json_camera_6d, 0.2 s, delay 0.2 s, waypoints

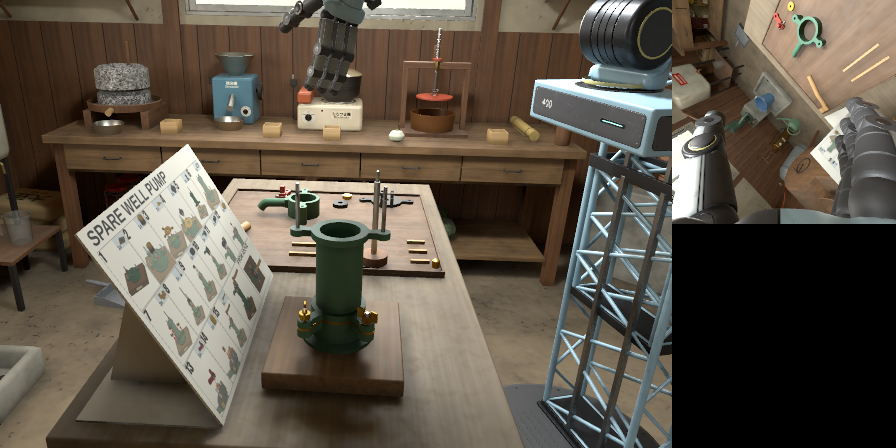R -60 -340 1097, -50 63 59, 43 78 -46, 152, tips 0 -93 176, 30 91 178, 0 90 178, -30 90 178. Base. Camera 1392, 2 -93 -37
{"arm": {"position": [-0.060, -0.340, 1.097], "rotation": [0.751, -0.019, 0.660, 0.426, 0.778, -0.462], "gripper": 0.152, "thumb": [0.000, -0.093, 0.176], "index": [0.030, 0.091, 0.178], "middle": [0.000, 0.090, 0.178], "ring": [-0.030, 0.090, 0.178]}, "base": [0.000, 0.000, 0.000]}

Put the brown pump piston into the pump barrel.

{"arm": {"position": [-0.016, -0.333, 1.099], "rotation": [0.830, -0.095, 0.549, 0.443, 0.710, -0.548], "gripper": 0.152, "thumb": [0.000, -0.093, 0.176], "index": [0.030, 0.091, 0.178], "middle": [0.000, 0.090, 0.178], "ring": [-0.030, 0.090, 0.178]}, "base": [-0.001, 0.000, 0.000]}
